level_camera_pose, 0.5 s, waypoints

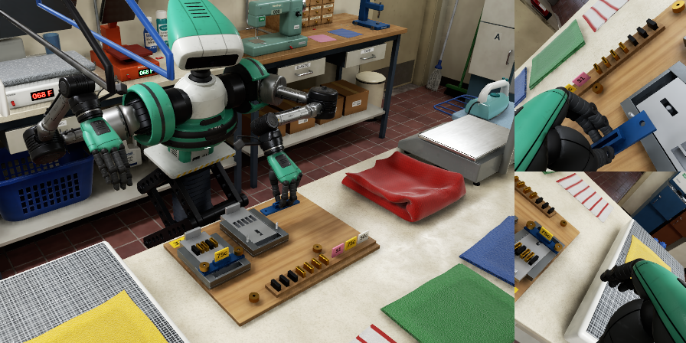R -333 608 1055, 0 100 0, 67 0 -74, 96, tips 15 -12 123, 21 106 124, 4 106 125, -13 107 122, -28 104 102. L 81 775 1199, 0 100 0, -60 0 80, 9, tips 15 -35 125, 24 -58 126, 6 -59 125, -10 -43 56, -22 -42 51. Base. Camera 870, 1 49 87, 100 -2 0
R417652514500600500567500426096t500500500i500500500m500500500r500500500l500500500 L520694550500600500440500580009t500500500i500500500m500500500r500500500l500500500 B500500500

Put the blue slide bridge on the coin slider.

L508696530501600500440501580000t502481493i498510496m501507496
